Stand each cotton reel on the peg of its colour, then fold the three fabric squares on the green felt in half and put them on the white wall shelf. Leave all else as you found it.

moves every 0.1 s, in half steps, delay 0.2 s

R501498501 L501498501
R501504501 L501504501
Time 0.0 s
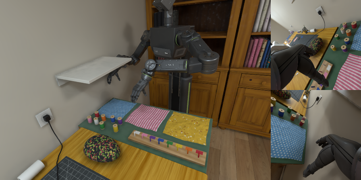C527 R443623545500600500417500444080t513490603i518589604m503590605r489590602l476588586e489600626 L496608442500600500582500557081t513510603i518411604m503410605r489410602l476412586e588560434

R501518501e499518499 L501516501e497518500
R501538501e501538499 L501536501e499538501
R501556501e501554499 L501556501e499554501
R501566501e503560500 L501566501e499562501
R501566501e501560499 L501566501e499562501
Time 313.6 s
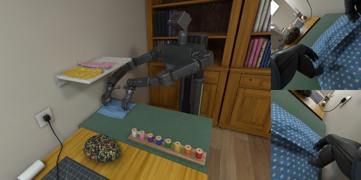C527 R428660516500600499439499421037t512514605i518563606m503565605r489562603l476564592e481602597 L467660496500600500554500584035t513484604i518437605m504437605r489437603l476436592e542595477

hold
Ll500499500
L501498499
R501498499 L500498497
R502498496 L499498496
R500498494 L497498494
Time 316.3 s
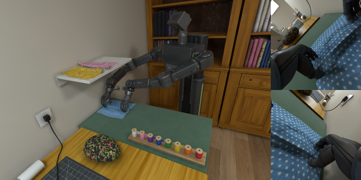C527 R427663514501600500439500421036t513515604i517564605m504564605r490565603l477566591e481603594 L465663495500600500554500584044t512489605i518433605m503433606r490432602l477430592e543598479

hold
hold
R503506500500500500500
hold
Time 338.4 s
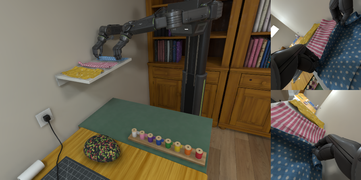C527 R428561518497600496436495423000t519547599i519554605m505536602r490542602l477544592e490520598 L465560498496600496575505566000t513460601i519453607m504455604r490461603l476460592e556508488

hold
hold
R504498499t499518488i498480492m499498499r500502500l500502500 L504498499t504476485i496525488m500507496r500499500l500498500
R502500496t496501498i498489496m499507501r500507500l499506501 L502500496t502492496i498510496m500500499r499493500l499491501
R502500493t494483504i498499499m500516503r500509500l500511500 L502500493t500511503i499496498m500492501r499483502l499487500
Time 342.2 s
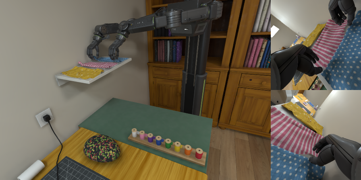C527 R422557508496600496436495423020t513523605i518556605m503556605r490556602l476558592e492516581 L460557489496600496575505566020t513477605i517444605m503445605r490444602l477442592e555507490

R511460509 L551452508499496501500e523468449
R515462513 L562456508500496503500
R520468522 L572464510e531454442
R523476528 L575468510500496500500e532448449
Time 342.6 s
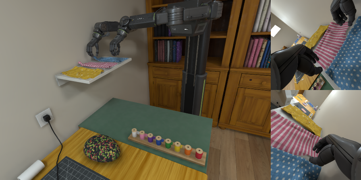C527 R423553509496600496436495423020t513523605i518556605m503556605r490556602l476558592e491514582 L464550490496600496574505567020t513477605i517444605m503445605r490444602l477442592e557503485

R525486534 L576472509500496500500e534436455
R525492536 L578476508e534436460
R525498539 L578478505500494500500e535438465
R527500538 L579480503e537438469
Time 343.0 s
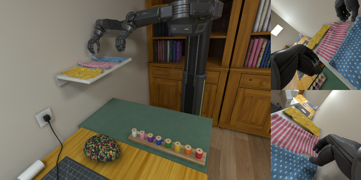C527 R425549512496600496436494423020t513523605i518556605m503556605r490556602l476558592e490514589 L474544491495600495572507569020t513477605i517444605m503445605r490444602l477442592e562496476

R525502536 L579480501500494497500e536438475
R527504535 L576482500e536438480
R524502532 L569484499500496497500e533436489
R520504528 L559486500500496500500e528440496
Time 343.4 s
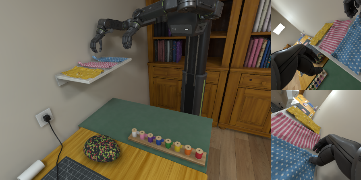C527 R429549518496600496436494423020t513523605i518556605m503556605r490556602l476558592e489516598 L485541492494600495571508570020t513477605i517444605m503445605r490444602l477442592e568486470

R515502522 L547488501e521452499
R512502516 L535492500e515464502
L523494498
hold
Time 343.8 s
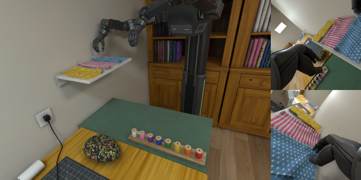C527 R431550523496600496436494423020t513523605i518556605m503556605r490556602l476558592e489517605 L495539492494600495569508572020t513477605i517444605m503445605r490444602l477442592e574475468

hold
hold
hold
hold
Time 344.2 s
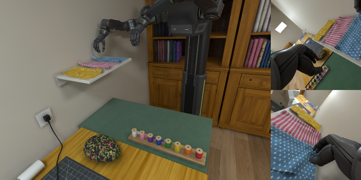C527 R432550523496600496436495423020t513523605i518556605m503556605r490556602l476558592e489517606 L497539492495600495569507572020t513477605i517444605m503445605r490444602l477442592e575473468

hold
hold
L503500500
hold
R503498500
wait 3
Rt500503500i500498500m500497500r500497500l501497500
R504500502t500505500i500496500m500495500r500495500l501495500
R504502502t500505500i500496500m500495500r500495500l500495500
R504506504t500505500i500495500m500495500r500495500l500495500
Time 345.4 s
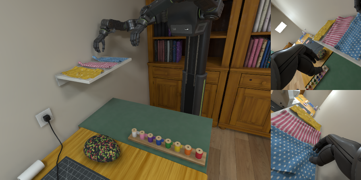C527 R432550524496600496436495423018t513524605i518555605m503555605r490554602l477557592e489517606 L497539492495600495569507572020t513477605i517444605m503445605r490444602l477442592e575473469

R504510504t500504500i500495500m500496500l500496500
R504512507t500507498i500497499m500498499
R504512507501500499500t500501500i500499500m500499500
R504512507t500506498i500497499m500498499
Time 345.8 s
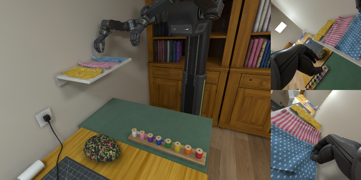C527 R432551524496600496436495423005t513531604i518548605m503548605r490549602l477550592e489518606 L497539492495600495569507572020t513477605i517444605m503445605r490444602l477442592e575473469

R503512506t501512496i500493498m500496499
R503512506t500499500i500500501m500499500
R503512506t500495502i500502501m500501501
R503512506
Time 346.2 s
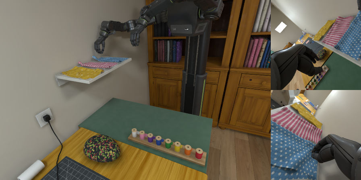C527 R432553525497600497436496423000t513537602i518546604m503546604r490548602l477550592e489518607 L497539492495600495569507572020t513477605i517444605m503445605r490444602l477442592e575473469

R504514504
R503514503
R501514501
R501514501
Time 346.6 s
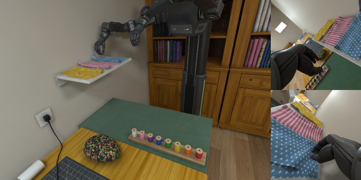C527 R431556526497600497436496423004t513531605i518548605m503547605r490548602l477550592e490519608 L497539492495600495569507572020t513477605i517444605m503445605r490444602l477442592e575473469

R501512499
R500510494501500499500
R498508491
R498508489
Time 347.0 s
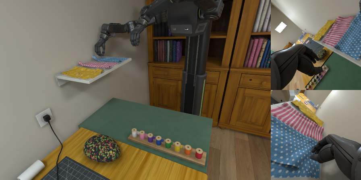C527 R431558526497600497436496423004t513531605i518548605m503548605r490548602l477550592e490520608 L497539492495600495569507572020t513477605i517444605m503445605r490444602l477442592e575473469

R496506487
R496502487
R496500487
R496498487
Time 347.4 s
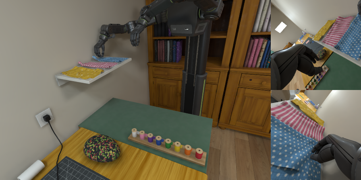C527 R430560525498600497436497423004t513531605i518548605m503548605r490548602l477550592e490521605 L497539492495600495569507572020t513477605i517444605m503445605r490444602l477442592e575473469

R498498486
R496498484
R496500484
R495500486
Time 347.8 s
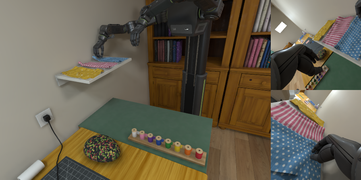C527 R429560522498600497436497423004t513531605i518548605m503548605r490548602l477550592e490521601 L497539492495600495569507572020t513477605i517444605m503445605r490444602l477442592e575473469

R496500484501500499500
R495498486
R495498486
R496498484
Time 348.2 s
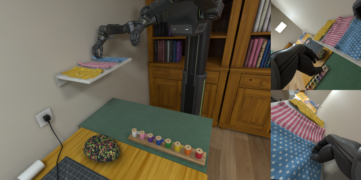C527 R428560520498600498436497423004t513531605i518548605m503548605r490548602l477550592e490520599 L497539492495600495569507572020t513477605i517444605m503445605r490444602l477442592e575473469

R498498486
R498500486
R496500487
R496502487
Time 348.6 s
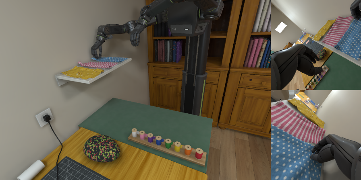C527 R426560518499600498436498423004t513531605i518548605m503548605r490548602l477550592e490520595 L497539492495600495569507572020t513477605i517444605m503445605r490444602l477442592e575473469

R498504489
R499506487
R499506490
R500506492
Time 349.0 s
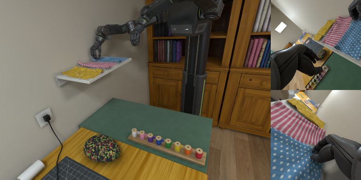C527 R425561516499600498436498423004t513531605i518548605m503548605r490548602l477550592e490519591 L497539492495600495569507572020t513477605i517444605m503445605r490444602l477442592e575473469

hold
hold
hold
hold
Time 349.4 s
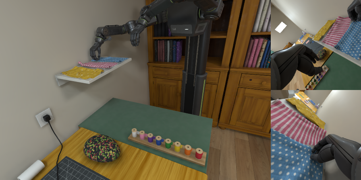C527 R425562515499600498436498423004t513531605i518548605m503548605r490548602l477550592e491519589 L497539492495600495569507572020t513477605i517444605m503445605r490444602l477442592e575473469

R506488500
R507480499
R507470499
R508468500
R506474500
R506484500501500499500e499484490
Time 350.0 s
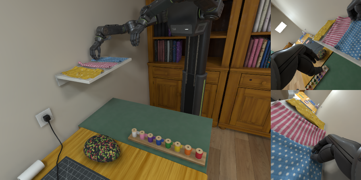C527 R425560515499600498436498423004t513531605i518548605m503548605r490548602l477550592e491519589 L497539492495600495569507572020t513477605i517444605m503445605r490444602l477442592e575473469

hold
hold
hold
hold
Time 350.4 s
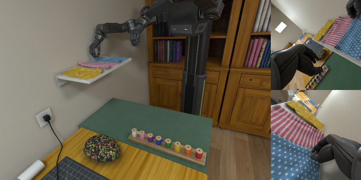C527 R425557515499600499436499423004t513531605i518548605m503548605r490548602l477550592e490516589 L497539492495600495569507572020t513477605i517444605m503445605r490444602l477442592e575473469

B501500500
B507503500
R504498502 B517509500
B529514500
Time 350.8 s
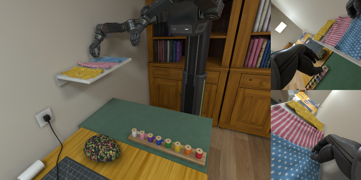C527 R425557515499600499436499423004t513531605i518548605m503548605r490548602l477550592e490516589 L497539492495600495569507572020t513477605i517444605m503445605r490444602l477442592e574473468

B537518500
B540519501
B537518500
B528513500
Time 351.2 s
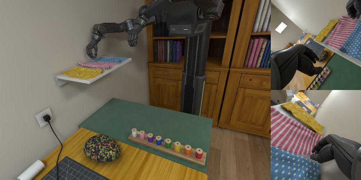C527 R420557506499600498436498423004t513531605i518548605m503548605r490548602l477550592e485516578 L492538483495600495569508572020t513477605i517444605m503445605r490444602l477442592e569474458

B516508500
hold
hold
hold
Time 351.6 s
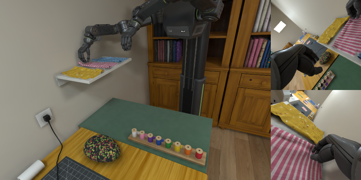C527 R412558491500600499436499423004t513531605i518548605m503548605r490548602l477550592e478516568 L484540468495600496569507572020t513477605i517444605m503445605r490444602l477442592e563473447

hold
hold
hold
hold
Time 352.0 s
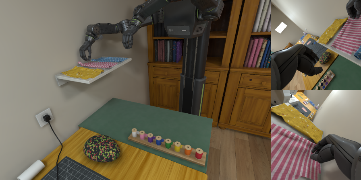C527 R414557494499600498436498423004t513531605i518548605m503548605r490548602l477550592e478516567 L486538472495600495569508572020t513477605i517444605m503445605r490444602l477442592e563473447

hold
hold
R504496502
R499500496499500501500 L501500499
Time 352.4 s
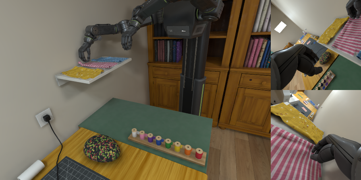C527 R413557492499600499436499423004t513531605i518548605m503548605r490548602l477550592e478516567 L485539470495600495569507572020t513477605i517444605m503445605r490444602l477442592e563473447

R496502490
R496504490497500503500
R496502490496500504500
R498500491
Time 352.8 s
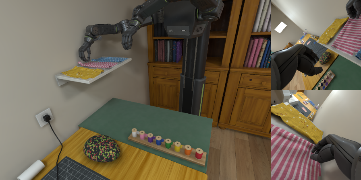C527 R413557492499600498436498423004t513531605i518548605m503548605r490548602l477550592e479516566 L485539470495600495569507572020t513477605i517444605m503445605r490444602l477442592e563473447

R498500491496500504500
R498500489496500504500
R496500487
R496500487496500504500
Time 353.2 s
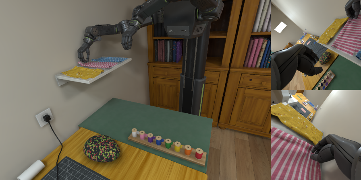C527 R411558490497600496436495423004t513531605i518548605m503548605r490548602l477550592e479517564 L485539470495600495569507572020t513477605i517444605m503445605r490444602l477442592e563473447

R498500486
R496500487496500504500
R499502487
R499502487497500506500
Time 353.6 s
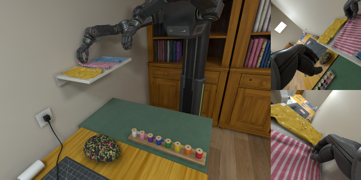C527 R410558488496600494436493423004t513531605i518548605m503548605r490548602l477550592e480517562 L485539470495600495569507572020t513477605i517444605m503445605r490444602l477442592e563473447

R499504487
R499506490
R499508490
R500508492
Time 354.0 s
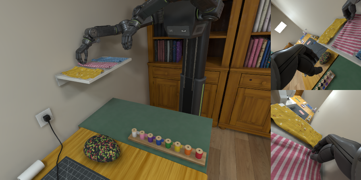C527 R409559486494600493437490423004t513531605i518548605m503548605r490548602l477550592e480517559 L485539470495600495569507572020t513477605i517444605m503445605r490444602l477442592e563473447

R502510496
R504508496
hold
hold
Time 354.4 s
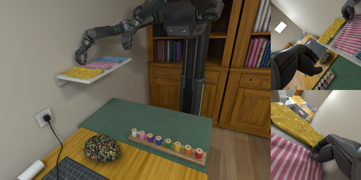C527 R408561485494600492437490423004t513531605i518548605m503548605r490548602l477550592e482516555 L485539470495600495569507572020t513477605i517444605m503445605r490444602l477442592e563473447

R507498502
hold
hold
hold
hold
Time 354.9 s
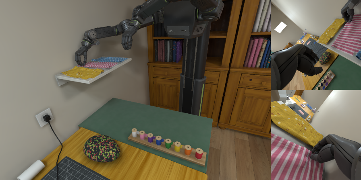C527 R408562484493599493437490423004t513531605i518548605m503548605r490548602l477550592e482516554 L485539470495600495569507572020t513477605i517444605m503445605r490444602l477442592e563473447

hold
R510498505
hold
hold
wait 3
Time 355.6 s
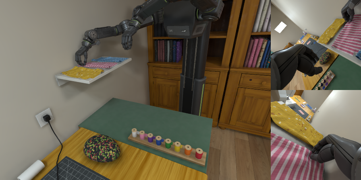C527 R408562484493599492437490423004t513531605i518548605m503548605r490548602l477550592e482517555 L485539470495600495569507572020t513477605i517444605m503445605r490444602l477442592e563473447

R507488502 L506498500t500505500i500495500m500495500r500495500l500495500
R507478502 L508498503t500510500i500490500m500490500r500490500l500490500e500490506
R510464502500502500500 L513496505t500515500i500485500m500485500r500486500l500485500e501482510
R514450503 L515496508t500517500i500483500m500483500r500484500l500484498e502476511
R524438511 L519494509t500518500i500482500m500482500r500483500l500485496e504482507
R535430520500502500500t500498500i500502500m500503500r500502500l500502500 L522494509t500518499i500486500m500482500r500481500l500487495e506486503
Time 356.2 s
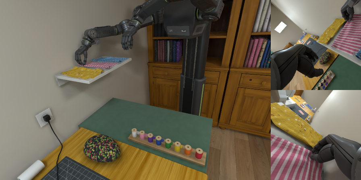C527 R408559485493600493436490423004t513531605i518548605m503548605r490548602l477550592e481516557 L486539471495600495569507572043t513488605i517432605m503433605r490433602l477429592e563471448

R547430530500504500500t500492500i500508500m500508500r500508500l500507500 L524494511t500514498i500490500m500486500r500488500l500489495
R559436538t500487500i500513500m500513500r500513500l500510500 L526494511i500493499r500493500
R568442544499504499500t500483500i500517500m500516500r500516500l500514500 L528494512i500495499r500497500
R572448548t500481500i500518500m500518500r500518500l499518500 L529494511
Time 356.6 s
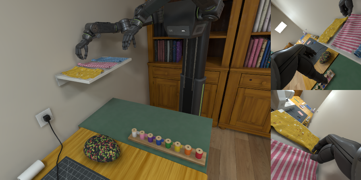C527 R413549487493599493435490424012t513527605i518552605m503552605r490553602l477554592e478514568 L488538472495600495569507572081t512508604i517414605m503412605r490413602l477414587e565469448

R574454554499502499500t500481500i500518500m500518500r500514500l499519499 L528494510e508488500
R574462557500504500500t500481500i500517500m500518500r500516500l500517496e498492586 L528494510e508480506
R575472561t500482499i500517499m500518500r500516500l501513495 L528494510e509476510
R574478565501504499500t500488498i500512499r500515499l501510495 L528494510e509474510
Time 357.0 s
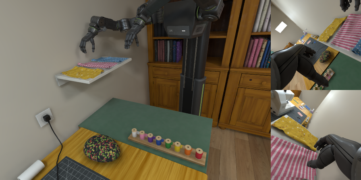C527 R421542493493599492434489426051t513508605i518571606m503571606r489571603l476573592e477514579 L492537474495600495569507572081t512510603i518411604m503411605r490410602l477412586e566468448

R572482567r500508499l500506497 L528494510e510480507
R571484565500502497500r500504499 L527494508e508484503
R564486558500502497500 L525496507e507486505
R556488549r500501500 L522496504e507482507
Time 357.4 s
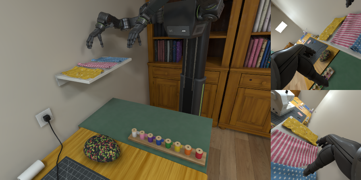C527 R432538503492599492433489427080t513491604i518588605m503589606r489589602l477586587e477513593 L495537475495600495569508572081t512510603i518411604m503411605r490410602l477412586e567464449

R544492539 L520498504e505480512
R534494528 L515498502e505480514
L510498502
hold
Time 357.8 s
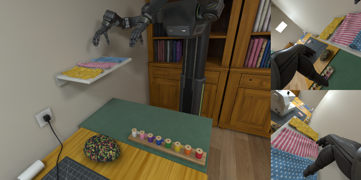C527 R441536511493599492432489428080t513490603i518588605m503589606r489590602l476588586e479512603 L499536476495600495569507572081t512510603i518411604m503411605r490410602l477412586e569461450

hold
R504498502500502500500
hold
hold
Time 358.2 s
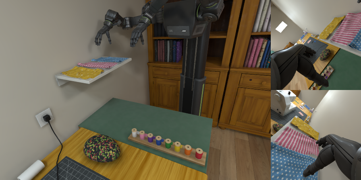C527 R443536513493599492432490428080t513490603i518588605m503589606r489590602l476588586e480512605 L499536477495600495569507572081t512510603i518411604m503411605r490410602l477412586e569459451

hold
hold
hold
hold
hold
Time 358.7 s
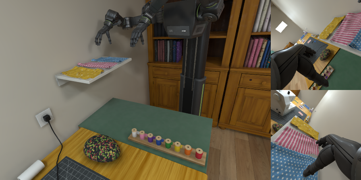C527 R443536514493599492431490428080t513490603i518588605m503589606r489590602l476588586e480512605 L499536477495600495569507572081t512510603i518411604m503411605r490410602l477412586e569459451

hold
R504498499
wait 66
B497499500
B487495500
B472490500
B458485500
B449482500
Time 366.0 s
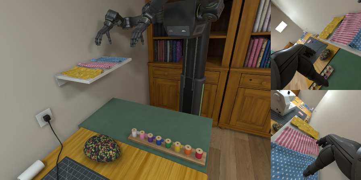C527 R443536514493600493431490428080t513490603i518588605m503589606r489590602l476588586e481512607 L500537477495600495569507572081t512510603i518411604m503411605r490410602l477412586e570459453

B445480500
B446481500
B454484500
B468489500
